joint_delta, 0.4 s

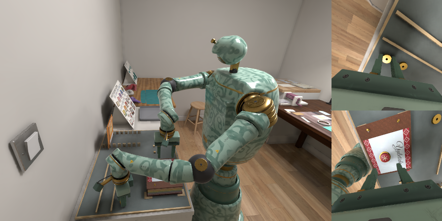R joints 95 -14 -100 75 121 -98 29, 398 136 934, -1 -3 -100, 100 -1 -1, 54. L joints 64 27 -56 57 91 -107 73, 591 278 827, -1 0 -100, 29 -96 0, 23. Torso joints 328. Base. Camera 504 763 1462, -13 -90 -42, -99 13 5

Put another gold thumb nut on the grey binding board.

R497487503482494502495500 L497498500496492509495477
